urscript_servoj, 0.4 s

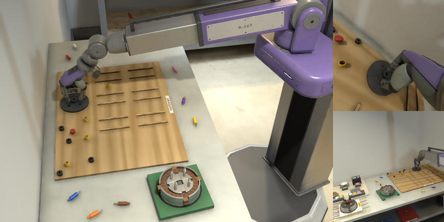R joints 20 81 218 5 -44 -7, 810 -253 892, 0 0 -100, 96 -26 0, 13, tips 15 24 122, 15 68 123, 6 36 87, -8 31 78, -18 33 70. Torso joints 705. Base. Camera 997 916 1847, -32 -67 -67, -90 43 0
servoj([0.3534, 1.4103, 0.218, 0.0789, -0.7654, -0.1243])
rq_move(220)
set_thumb([0.015, 0.024, 0.122])
set_index([0.015, 0.068, 0.123])
set_middle([0.006, 0.036, 0.087])
set_ring([-0.008, 0.031, 0.078])
set_little([-0.018, 0.033, 0.070])
set_torso([0.705])
set_base([0.000, 0.000, 0.0000])

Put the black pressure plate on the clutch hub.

rq_move(236)
set_thumb([0.015, 0.031, 0.122])
set_index([0.015, 0.068, 0.122])
set_base([0.000, 0.000, -0.0001])
